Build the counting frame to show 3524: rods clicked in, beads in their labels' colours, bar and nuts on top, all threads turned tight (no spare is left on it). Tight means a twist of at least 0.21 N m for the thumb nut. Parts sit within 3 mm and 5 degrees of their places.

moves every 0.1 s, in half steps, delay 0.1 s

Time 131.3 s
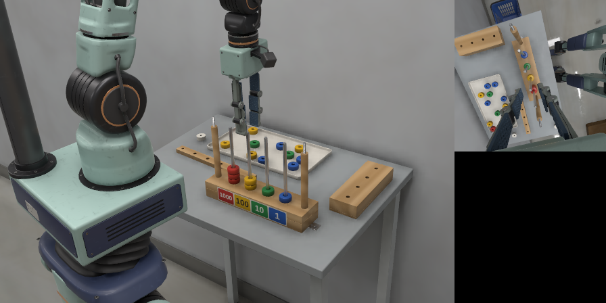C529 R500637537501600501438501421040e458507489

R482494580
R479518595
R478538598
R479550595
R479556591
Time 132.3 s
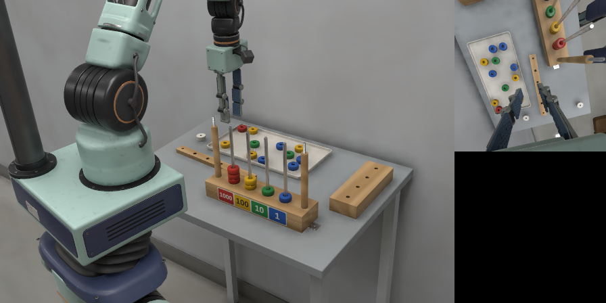C529 R489658586500600499438499421040e471528526

R480558590
R482560585
R485566569
R490570549
R495556525
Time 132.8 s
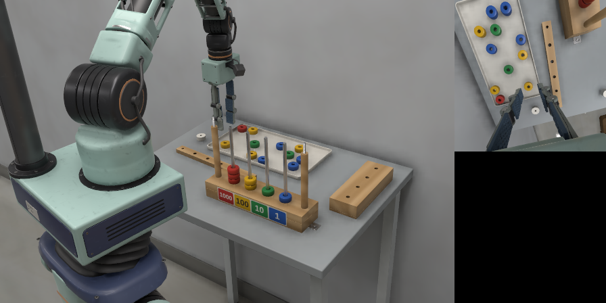C529 R485676606500600499438499421040e470547543

R499536507
R502516499
R502506499502502499500
hold
hold
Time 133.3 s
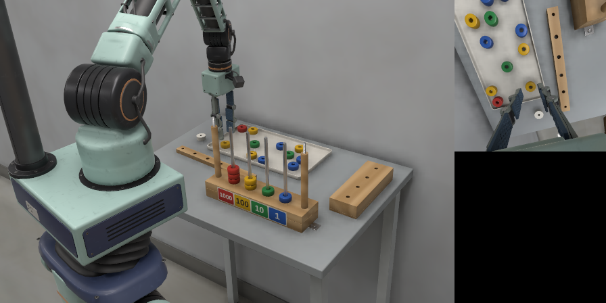C529 R485681607500600500437500422040e470550545

hold
R500506500
R500516500
R500526500
R501532502
R501528502
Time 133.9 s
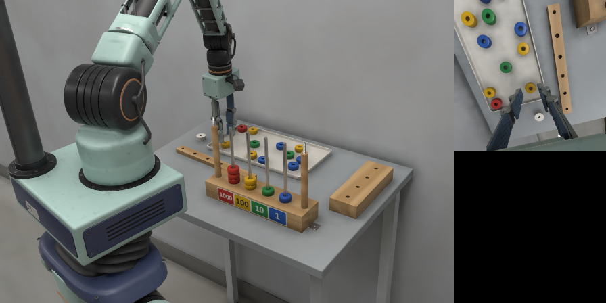C529 R485685607500600500438500422040e471554547

R500520500
R500510500
hold
hold
R500498500500500500483
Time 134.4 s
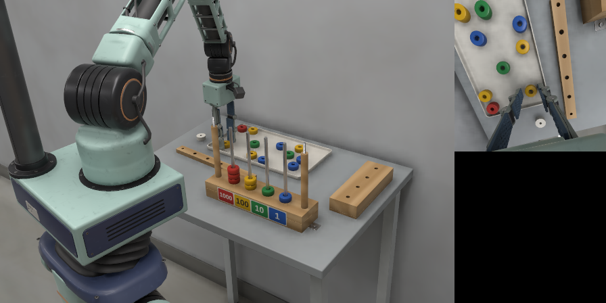C529 R485689607500600500438500422040e471556548

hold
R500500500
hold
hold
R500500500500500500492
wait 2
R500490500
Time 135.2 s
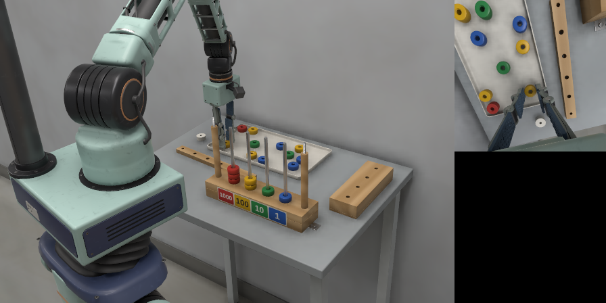C529 R485689607500600500438500422029e471555548

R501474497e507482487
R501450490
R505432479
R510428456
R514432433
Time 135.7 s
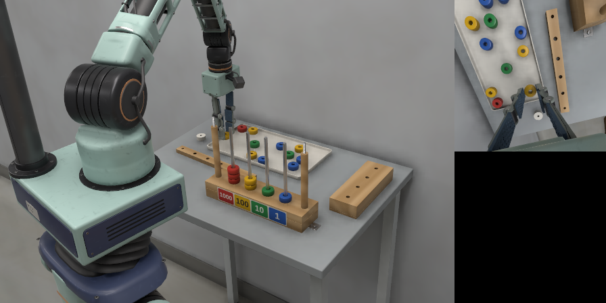C529 R485677604500600501438501422030e471544540

R517434423
R518436420
R518440420
R518440420
R517438418
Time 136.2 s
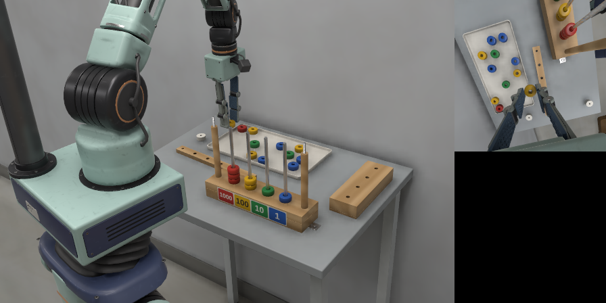C529 R490659582500600501437501422029e470525521

R518440420
R518440420498498501500
R518440420
R519440417498500501500
R520446414
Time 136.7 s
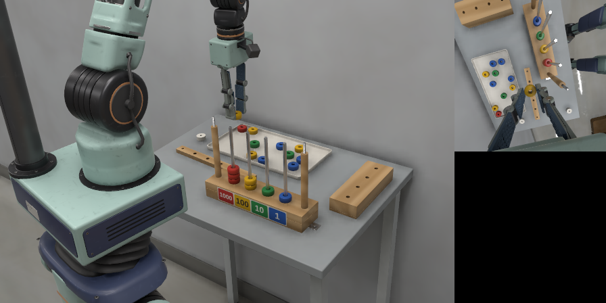C529 R495642560500600501438501421029e463512500

R522458411
R521472409
R517492423
R512510441
R508520468
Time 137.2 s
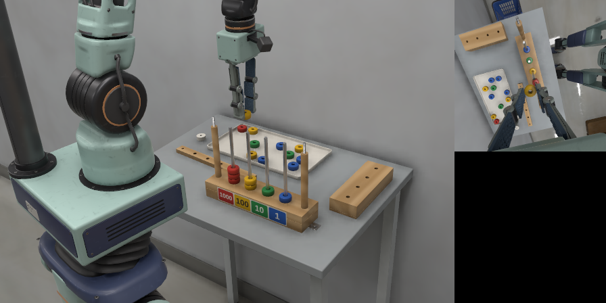C529 R500635537500600501438501422029e456507487

R505522488
R502516499
hold
hold
hold
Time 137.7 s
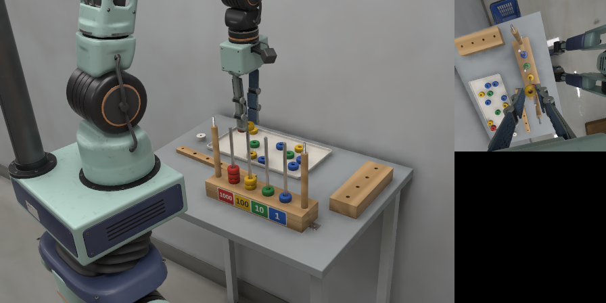C529 R501639535500600500438500422029e458508488

R500500500
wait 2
R500510500
R500520500
R500532500
R500544500
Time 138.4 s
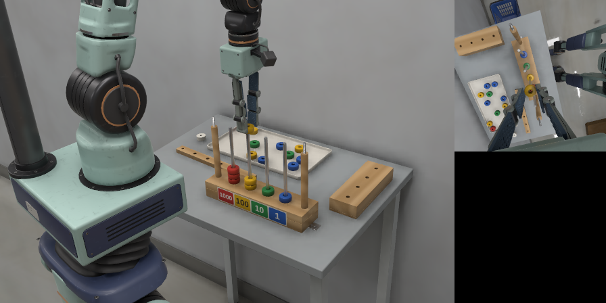C529 R501642535500600500438500422029e460508491

R500570500
R500590500e560532545
R500596500
R500588500
R500564500
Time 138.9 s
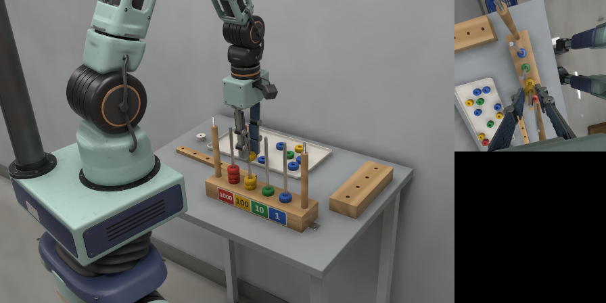C529 R501663535499600500438499422029e475518504

R499540498
R499518498
hold
hold
hold
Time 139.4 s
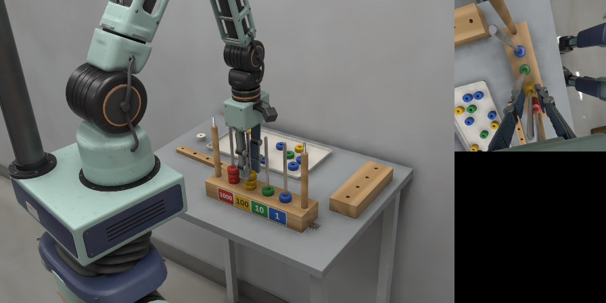C529 R501671535500600500438500422029e478521507

R500498500500500500510
hold
R500500500
hold
hold
hold
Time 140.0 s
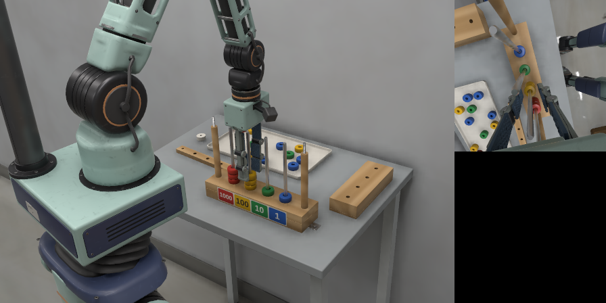C529 R501671535500600500438500422039e478521507

R500486500
R500468500
R500442500
R500418500
R500400500
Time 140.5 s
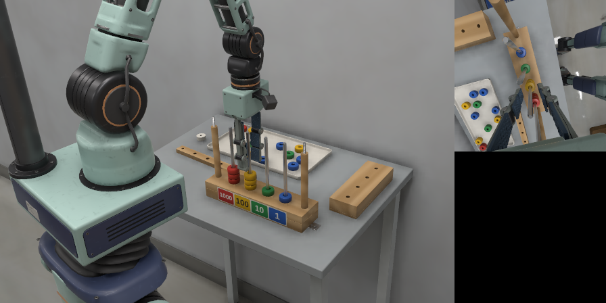C529 R501659535500600500438501422039e471514499

R501394502
R507404512498498501500
R514420526498494501500
R531452554499484503500
R546484577499474503500
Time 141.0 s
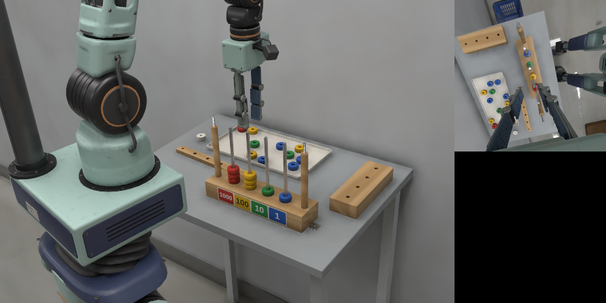C529 R504636541500600501443501418039e460509490

R554512591498470501500
R555528593500468500500e572542559
R552542588502468499500
R549554583502470499500
R545564580502470499500
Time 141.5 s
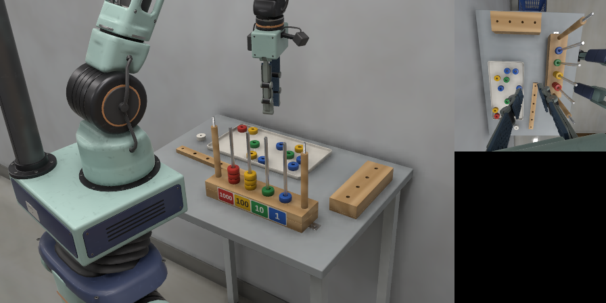C529 R518644564499600499468499405039e479521507

R544570578504470498500
R545572576504470498500
R544570574504470498500
R544572574504470498500
R541574571502470499500
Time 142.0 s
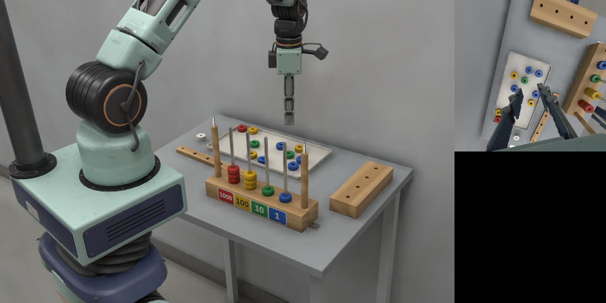C529 R531663585499600499496499400039e494543524

R533578557502476499500
R525578541504484498500
R514562522
R504540507
R500518500
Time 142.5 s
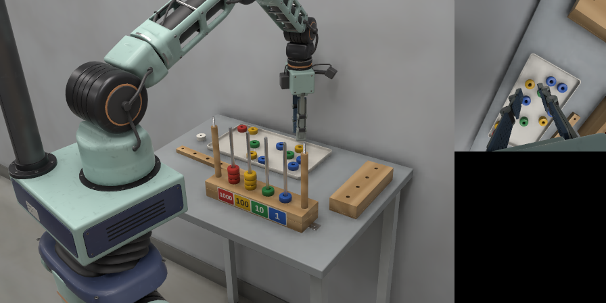C529 R536680594499600500509500400039e499561532

hold
hold
R500500500
hold
R500500500500498500500
hold
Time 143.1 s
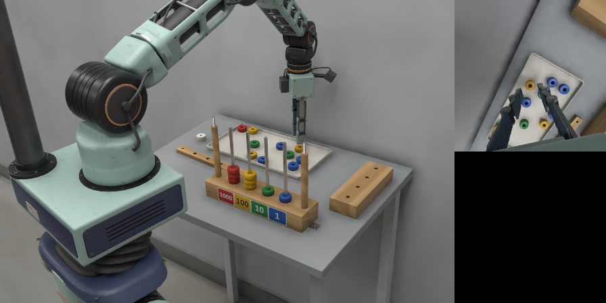C529 R536681594500600500509500400039e499561532

hold
R500508500
R500516500
R500528500
R500534500e509524504
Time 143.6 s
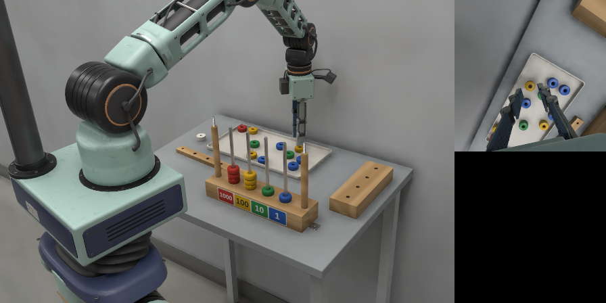C529 R536683594500600500510500401039e499563533

R499530498e508520502
R500520500e504512503
Re501506502
hold
hold
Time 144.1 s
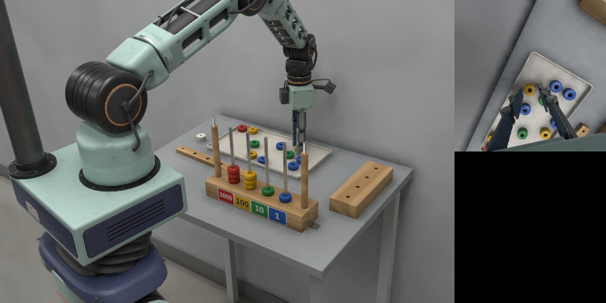C529 R536689594500600500510500401039e500567533

R500500500500500500483
hold
R500500500
hold
hold
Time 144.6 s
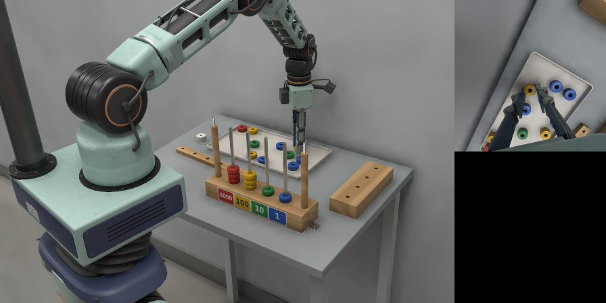C529 R536689594500600500510500401028e500567533

hold
R500488500500504500493
R499470498500508500504
R493446488500512500500
R484430475498518501500
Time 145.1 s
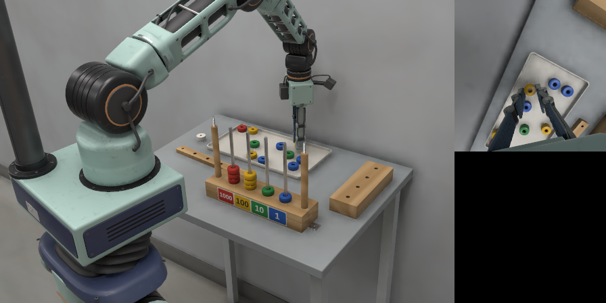C529 R535683593500600500505500400028e499561532

R472428452498524501500
R459434433498526501500
R454438423498526501500
R452440424498526501500
R451442422498526501500
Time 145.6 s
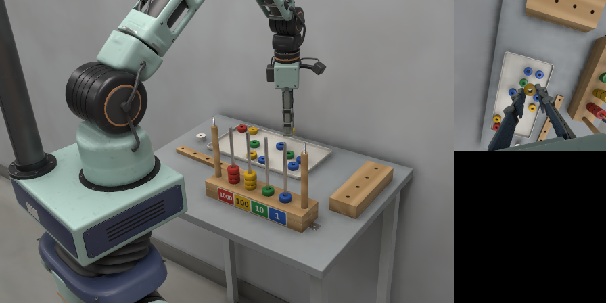C529 R525664576501600501481501402028e489536520

R453442421496526502500
R453442421496526502500e454432441
R454442423498526501500
R452440424498526501500
R452442424497526504500
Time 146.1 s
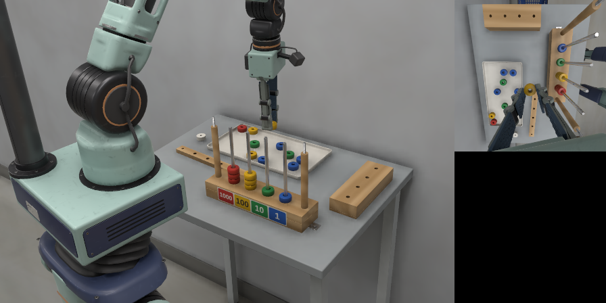C529 R512648555501600501457501410028e474517503

R454442423497526504500
R456446426498526501500
R462460439498522501500
R471476454498518501500
R484500475
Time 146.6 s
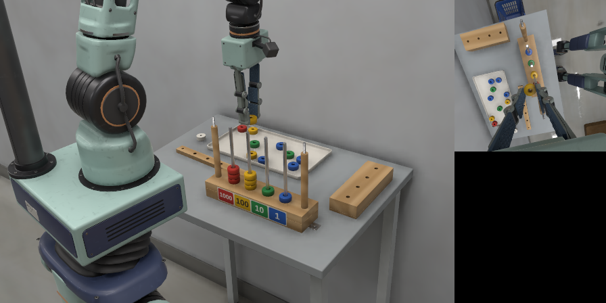C529 R501636537501600501438501421028e457507488

R494516489
R499516498498500501500
hold
hold
hold
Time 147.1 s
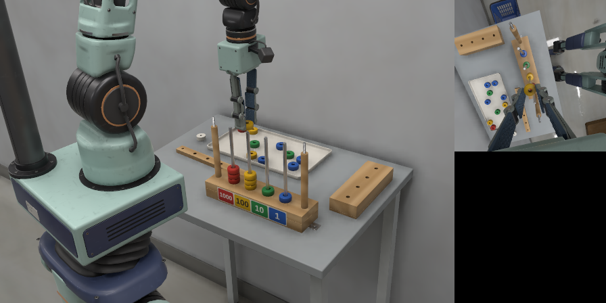C529 R500639536500600500438500422028e458508488

hold
R500508500
R499520498
R500530500
R502538499
R502558499
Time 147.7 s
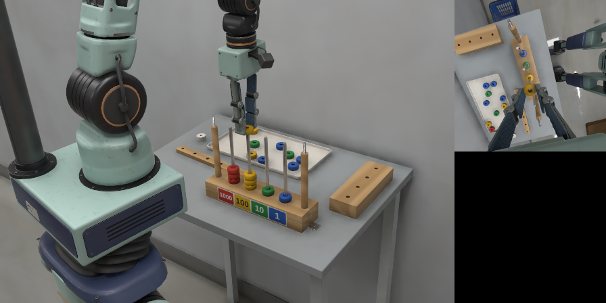C529 R500644535500600500438500422028e462509492

R500578500
R500586500
R500582500
R500562500
R500538500
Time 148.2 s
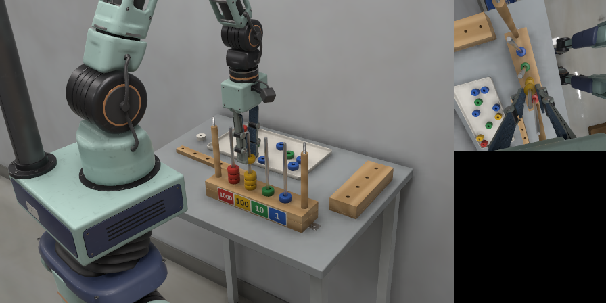C529 R500664535500600499438499422028e475518504

R500516500
R499504498
hold
R500500500
R500500500500500500511
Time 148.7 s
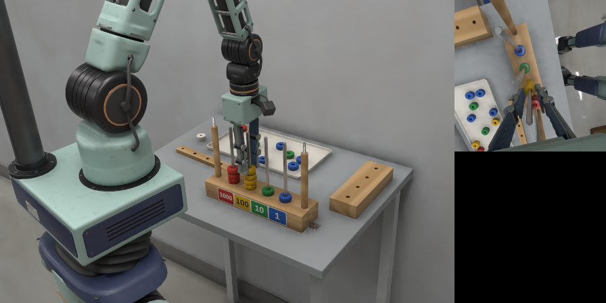C529 R500668535500600500438500422028e476519506

hold
hold
hold
hold
hold
R500486500
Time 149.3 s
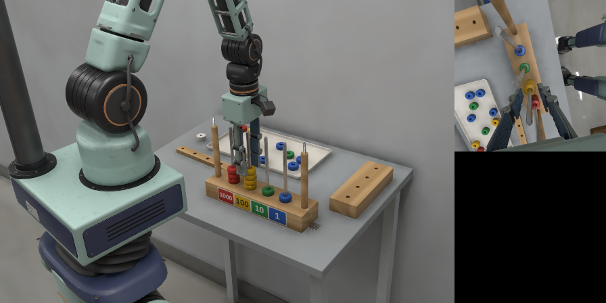C529 R500668535500600500438500422039e476519506

R500468500
R500442500
R498420501
R499402503
R501398502
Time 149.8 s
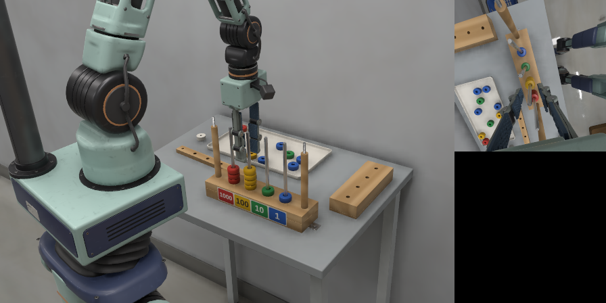C529 R500653535501600500438500422039e464511495

R501414506
R499440512499496503500
R501464520498484501500
R503484526498474501500
R503498535500468500500
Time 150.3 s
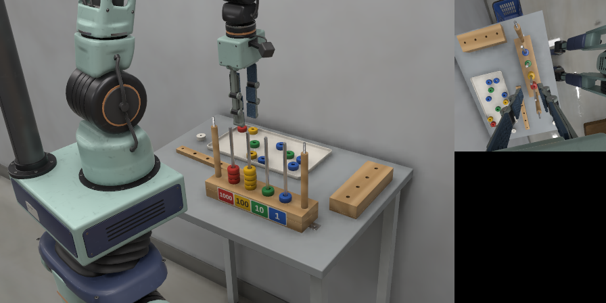C529 R500635539500600500444500417039e457508489

R503504539500464500500
R502510542500462500500
R502516542501460502500
R503520539501462502500e534516520
R503524535500462500500e534516520
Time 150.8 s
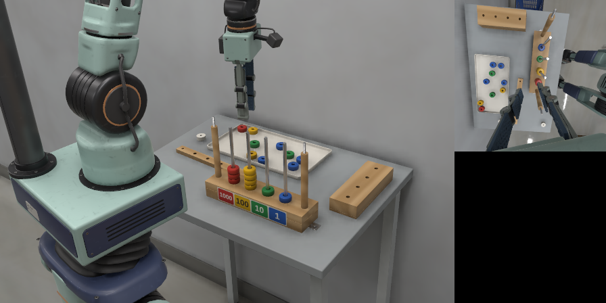C529 R500638549500600500476499403039e464511495

R503526535502462499500
R501528536502462499500
R500530534500462500500
R503528535502462499500
R503528535503462501500
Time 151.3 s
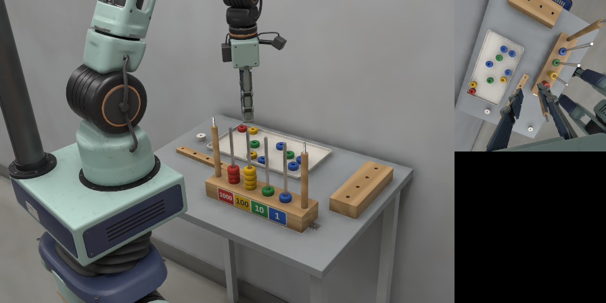C529 R501645559500600499513499401039e472516503

R501528536503462501500
R502528533500462500500
R503528535500462500500
R501528536502462499500
R502528533502464499500
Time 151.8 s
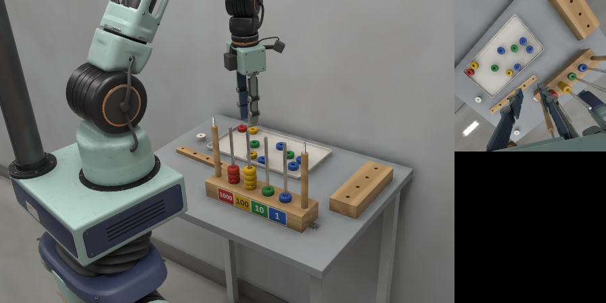C529 R502653568500600499547500412039e480523511

R502528533500464500500
R503528535500462500500
R501530536502462499500
R500528534502462499500
R501528536503462501500
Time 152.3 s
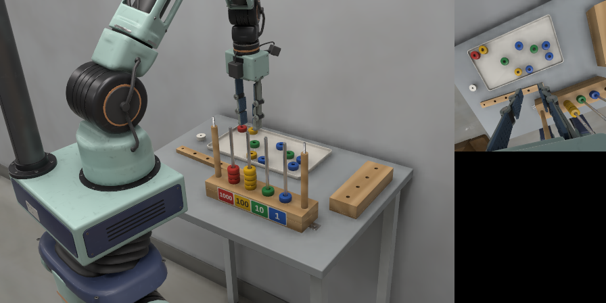C529 R502661578500600500575500434039e486532518

R503528535503464501500
R504528532500462500500
R502528533500462500500
R501530527502466499500
R502532521502468499500
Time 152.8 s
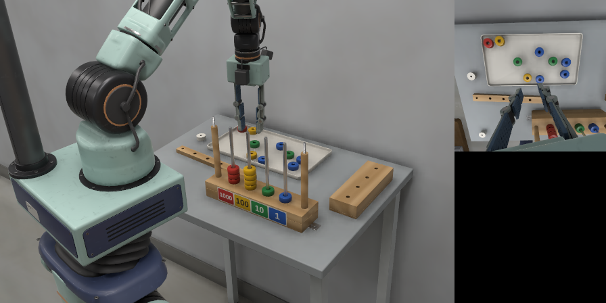C529 R503669587499600499594500465039e491541524

R501538518502478499500
R501544515500490500500e515536519
R500540509e513532516
R500532504
R500516500502500499500
